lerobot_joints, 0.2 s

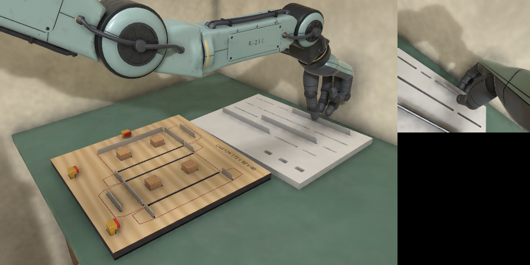R joints 14 51 39 6 -51 -9, 872 -168 50, 4 0 -100, 99 -13 4, 16, tips 20 38 149, 31 73 150, 8 74 150, -14 48 80. Torso joints 623. Base. Camera 110 -535 447, 61 63 -48, 70 -72 -5
{"j1.pos": 14.5, "j2.pos": 51.2, "j3.pos": 38.7, "j4.pos": 5.6, "j5.pos": -51.1, "j6.pos": -8.7, "grip.pos": 14, "thumb_x.pos": 19.5, "thumb_y.pos": 38.2, "thumb_z.pos": 148.7, "index_x.pos": 30.8, "index_y.pos": 73.2, "index_z.pos": 149.9, "middle_x.pos": 8.1, "middle_y.pos": 73.5, "middle_z.pos": 149.6, "ring_x.pos": -13.5, "ring_y.pos": 48.5, "ring_z.pos": 79.6, "t1.pos": 623.0, "forward.pos": 0.0, "left.pos": 0.0, "turn_left.pos": 0.0}

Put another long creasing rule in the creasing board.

{"j1.pos": 14.6, "j2.pos": 52.0, "j3.pos": 34.5, "j4.pos": 6.0, "j5.pos": -47.8, "j6.pos": -9.3, "grip.pos": 6, "thumb_x.pos": 19.5, "thumb_y.pos": 43.3, "thumb_z.pos": 148.8, "index_x.pos": 30.8, "index_y.pos": 68.2, "index_z.pos": 149.9, "middle_x.pos": 8.1, "middle_y.pos": 68.9, "middle_z.pos": 149.6, "ring_x.pos": -13.5, "ring_y.pos": 48.3, "ring_z.pos": 78.9, "t1.pos": 623.0, "forward.pos": 0.0, "left.pos": 0.0, "turn_left.pos": 0.0}
